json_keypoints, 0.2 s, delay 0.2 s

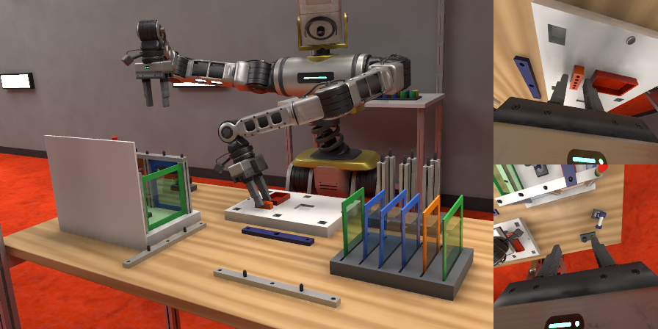R 379 -401 315, 0 0 -100, -8 -100 0, 57. L 403 -49 50, 3 42 -91, -100 8 0, 29. Base. Camera 1548 579 477, -84 -49 -24, -49 87 -7
{"right": {"points": [379.6, -400.6, 435.0, 382.5, -362.6, 314.9, 376.1, -439.1, 315.0]}, "left": {"points": [398.9, -99.4, 158.3, 378.2, -46.7, 49.6, 427.5, -50.9, 49.5]}, "base": [0.0, 0.0, 0.000]}

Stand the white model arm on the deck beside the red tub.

{"right": {"points": [377.4, -409.7, 423.7, 381.4, -376.3, 303.7, 372.8, -443.5, 303.8]}, "left": {"points": [398.9, -98.8, 173.8, 378.2, -46.0, 65.2, 427.5, -50.1, 65.0]}, "base": [-0.2, 0.0, 0.000]}
